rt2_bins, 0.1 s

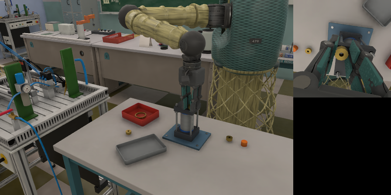R 758 -310 180, -1 0 -100, -52 -86 0, 24. Base. Camera 1600 -281 607, -88 -21 -43, -21 98 -5

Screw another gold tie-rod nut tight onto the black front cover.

0 128 128 128 128 128 88 232 128 128 128
